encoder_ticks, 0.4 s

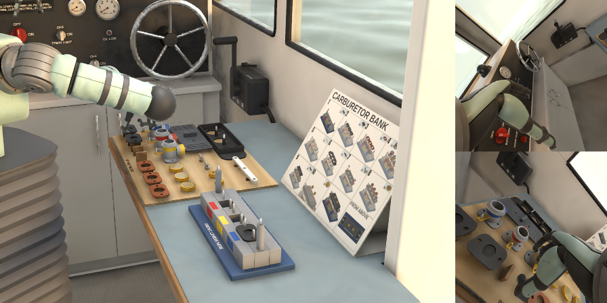R joints 56 48 -66 123 81 -133 159, 428 -164 89, 1 1 -100, 84 -54 0, 35, tips 13 6 94, 13 72 94, 5 37 62. L joints 59 99 -27 113 119 -94 64, 441 370 382, 0 0 -100, -100 0 0, 81, tips 13 10 103, 18 -89 104, 3 -89 105. Torso joints 314. Base. Camera -817 -1516 786, 72 58 -39, 63 -78 0
2685,2594,1300,3444,2965,535,3853,35,13,6,94,13,72,94,5,37,62,2718,3170,1741,3328,3398,976,2777,81,13,10,103,18,-89,104,3,-89,105,314,0,0,2048

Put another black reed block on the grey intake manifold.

2723,2460,1268,3312,2952,522,3865,35,13,6,94,13,73,95,5,37,62,2718,3171,1741,3329,3399,976,2778,81,13,10,103,18,-89,104,3,-89,105,314,0,0,2048
